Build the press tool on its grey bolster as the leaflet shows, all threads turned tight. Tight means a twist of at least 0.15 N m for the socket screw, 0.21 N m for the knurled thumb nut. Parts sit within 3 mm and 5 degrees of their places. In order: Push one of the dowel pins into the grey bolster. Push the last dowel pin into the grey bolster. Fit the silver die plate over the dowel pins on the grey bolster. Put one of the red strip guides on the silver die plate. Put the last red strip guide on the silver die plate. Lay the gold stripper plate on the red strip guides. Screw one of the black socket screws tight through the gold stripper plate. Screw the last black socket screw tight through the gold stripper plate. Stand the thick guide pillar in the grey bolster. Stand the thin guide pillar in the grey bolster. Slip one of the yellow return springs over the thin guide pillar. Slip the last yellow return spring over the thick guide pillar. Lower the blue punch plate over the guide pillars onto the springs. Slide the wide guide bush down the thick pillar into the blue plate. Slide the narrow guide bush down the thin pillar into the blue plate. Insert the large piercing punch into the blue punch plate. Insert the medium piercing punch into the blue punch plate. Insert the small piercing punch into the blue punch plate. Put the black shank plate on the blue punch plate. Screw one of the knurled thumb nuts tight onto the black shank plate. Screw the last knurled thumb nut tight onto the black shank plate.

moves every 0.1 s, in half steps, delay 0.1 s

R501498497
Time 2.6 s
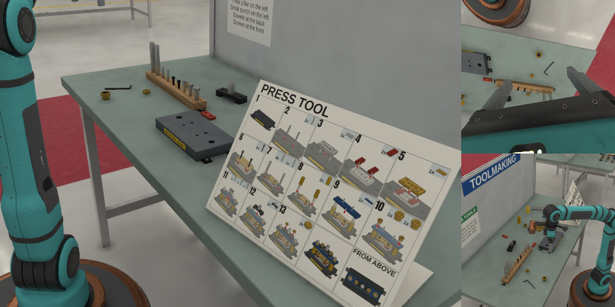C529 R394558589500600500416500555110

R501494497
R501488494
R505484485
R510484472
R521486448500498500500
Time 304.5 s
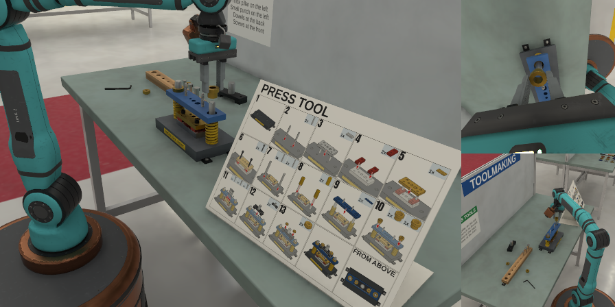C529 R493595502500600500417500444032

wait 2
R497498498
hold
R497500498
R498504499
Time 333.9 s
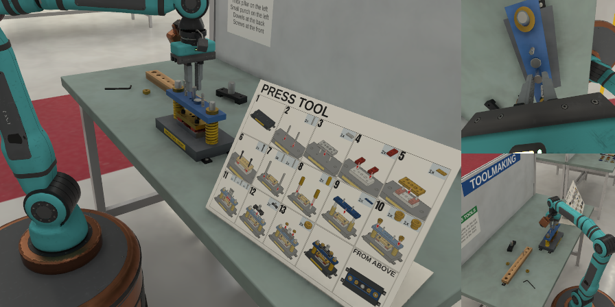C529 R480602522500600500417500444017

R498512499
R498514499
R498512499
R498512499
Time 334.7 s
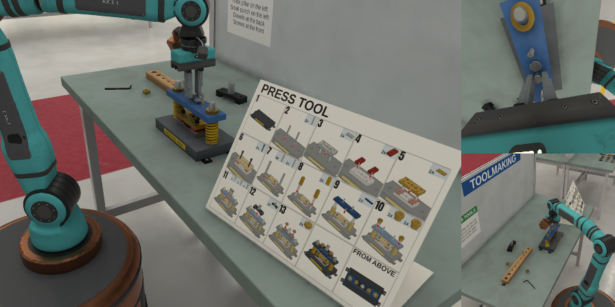C529 R480607522500600500417500444017

R498512499
R498498499
hold
hold
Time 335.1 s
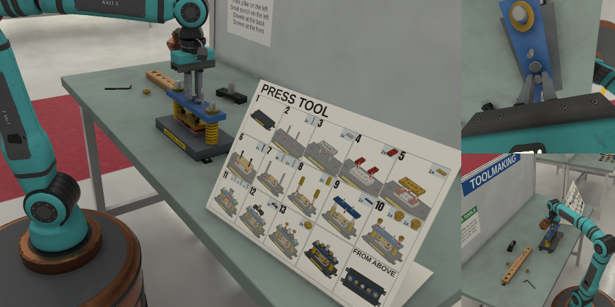C529 R480607522500600500417500444017

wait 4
R498496499
hold
R498494499
hold
hold
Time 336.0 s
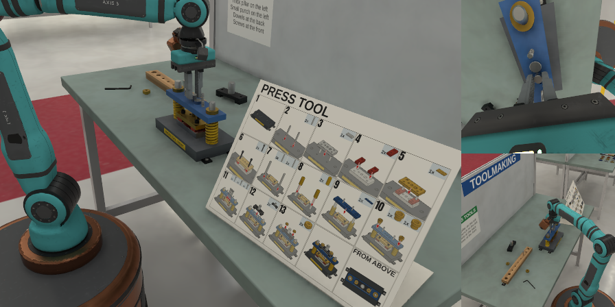C529 R480607522500600500417500444017

hold
R498500499
R498504499
R498508499
R498510499
R498514499
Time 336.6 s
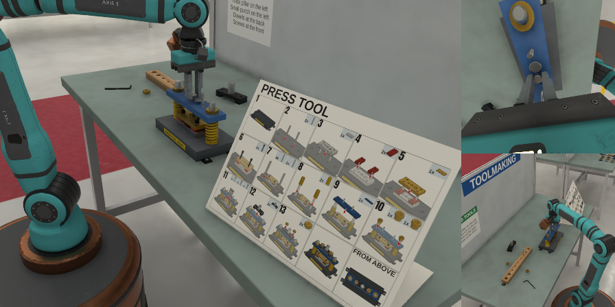C529 R480607522500600500417500444017

R498498499
hold
hold
hold
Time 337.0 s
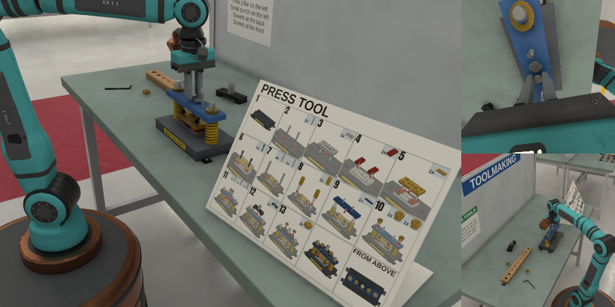C529 R480607522500600500417500444017

hold
hold
hold
hold
R498500499
R498502499
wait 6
R500502500
R501502498
R499502497
R498502496
hold
hold
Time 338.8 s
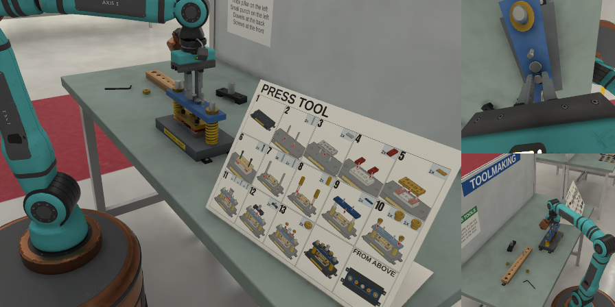C529 R480607522500600500417500444017

R497502498
R496502499
hold
R496502502
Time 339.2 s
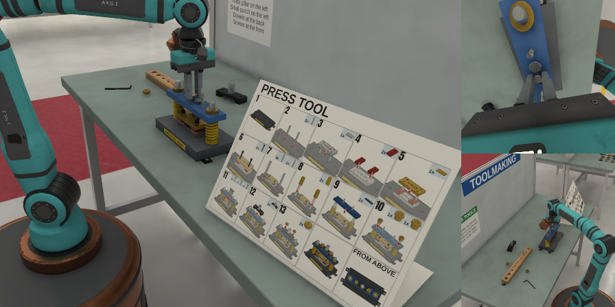C529 R480607522500600500417500444017

R499502502
R501502503
hold
R502502501
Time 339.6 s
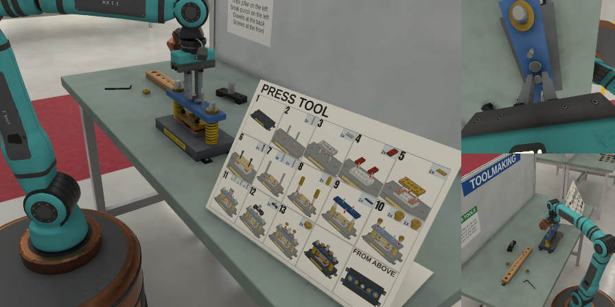C529 R480607522500600499417499445017

R503502499
hold
R504502498
hold
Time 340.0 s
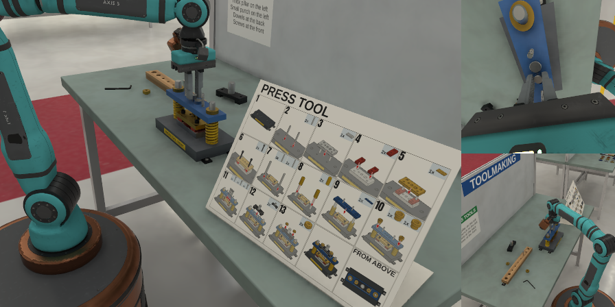C529 R480607522499600499417499444017

R503502495
R502502494
hold
R500502493
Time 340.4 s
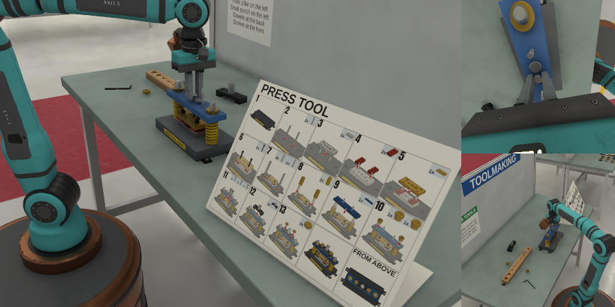C529 R480607522499600500417499444017

hold
R498502492
R496502492
R495502497
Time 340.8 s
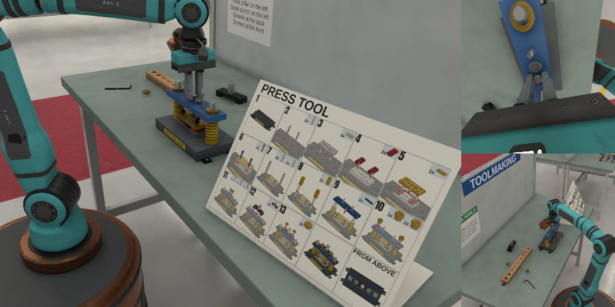C529 R480607522500600501417500444017

R494504498
R494502501
R495502504
R497502505
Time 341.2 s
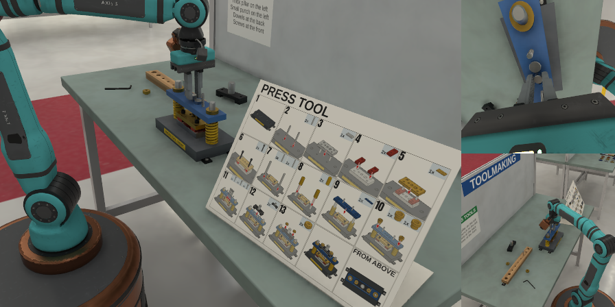C529 R480607522501600500417501444017

hold
R499502504
R501502503
R499502502
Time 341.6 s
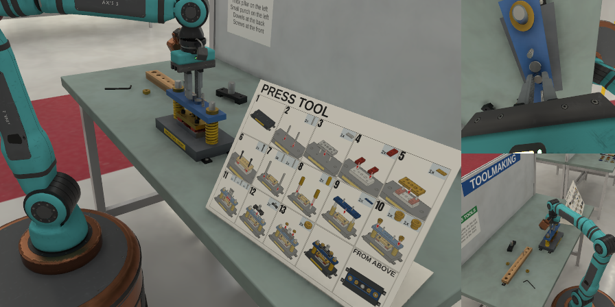C529 R480607522500600499417500445017

R497502501
R493502503
hold
R495502504
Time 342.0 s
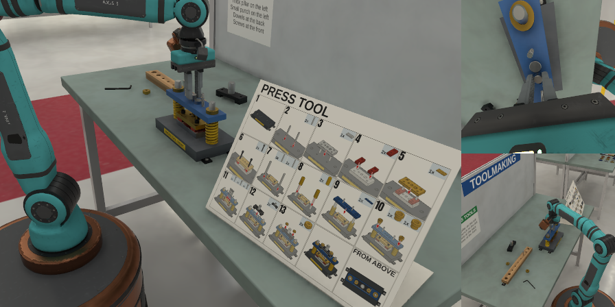C529 R480607523500600499417500444017

R495502504
R496500502
R498500499
hold
R498502499
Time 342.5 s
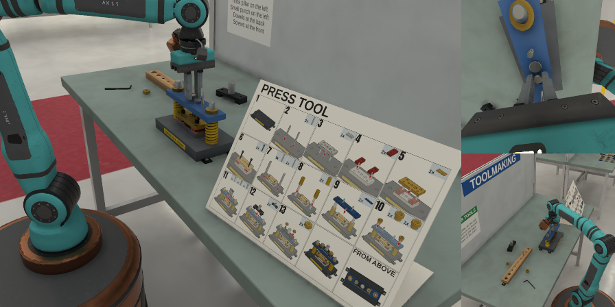C529 R480607523500600499417500444017

R498502499
R498502499
hold
R498502499
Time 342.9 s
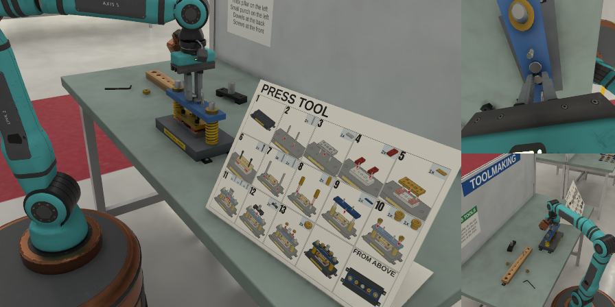C529 R480608523500600500417500444017

R497502498
R497502498
R497502498
R498502499
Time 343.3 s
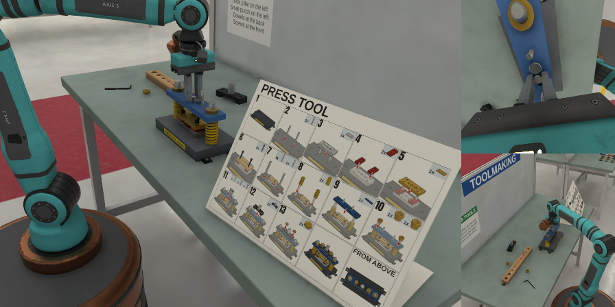C529 R480609523500600500417500444017

R498504499
R498506499498500499500
hold
hold
R498504499
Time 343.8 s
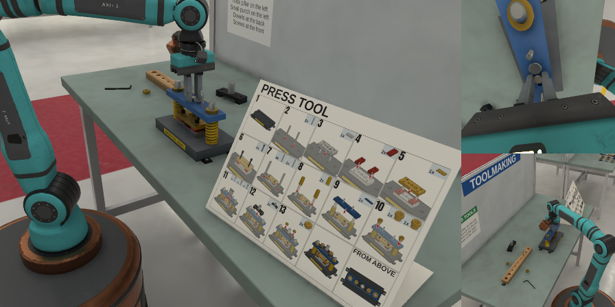C529 R480609523500600500417500444017

R498502499
hold
hold
hold
R498498499
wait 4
R498498499500500500510
hold
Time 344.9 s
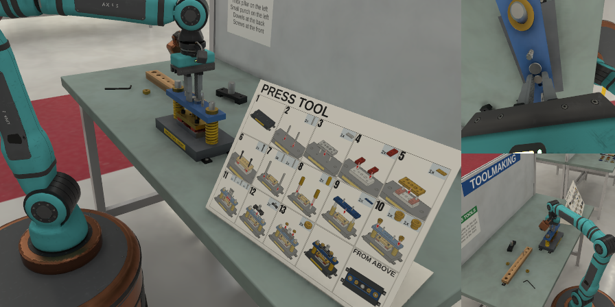C529 R480609523500600499417500444017

hold
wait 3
R497484498
R496470499
R496452502
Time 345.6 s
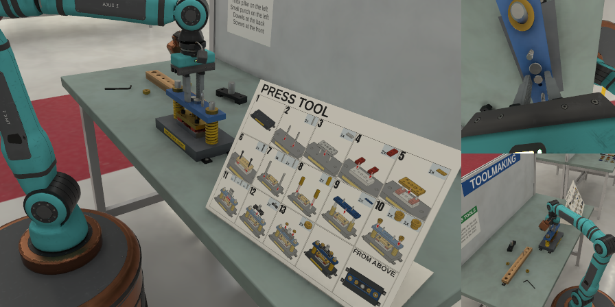C529 R480609523500600499417500444027

R496442509501500498503
R492440526
R489444548
R481460581
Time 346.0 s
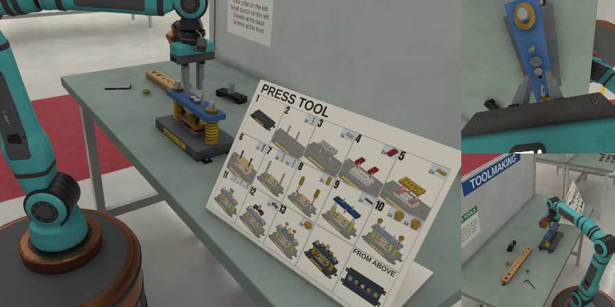C529 R479601524501600499417500444030

R478476611
R472498638
R468514655502500501500
R465528665
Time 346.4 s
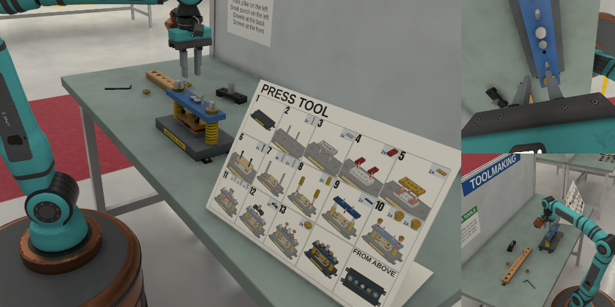C529 R477596539501600499417500445030

R465538669
R466548672
R466554672
R466558661
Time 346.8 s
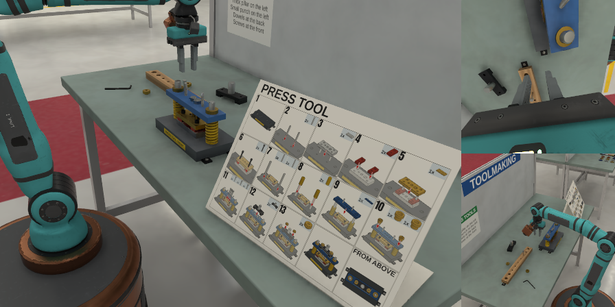C529 R472602566501600499417500445030

R469560646
R474560617
R480558590
R488556557
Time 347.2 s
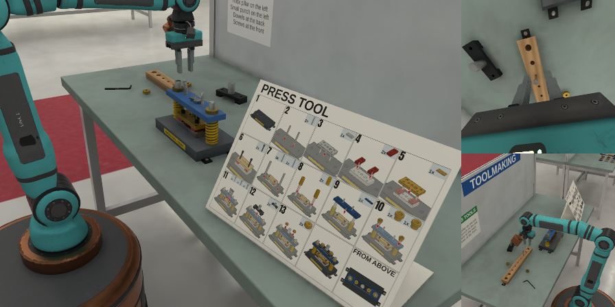C529 R467611590501600499417500445030

R492550530
R495542514
R497532505
R499520502
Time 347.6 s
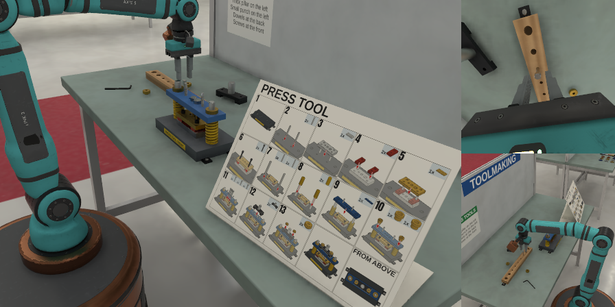C529 R466619597500600499417500445030

R498510499
hold
hold
hold
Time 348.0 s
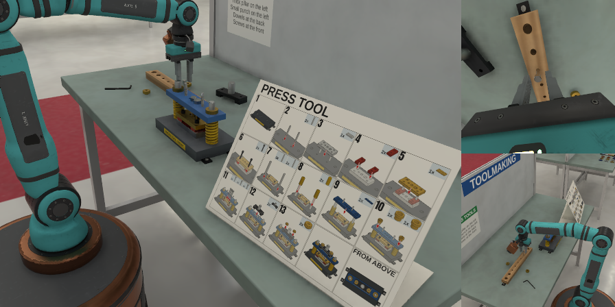C529 R466622597500600500417500445030

R498498499502500501477
hold
hold
hold
hold
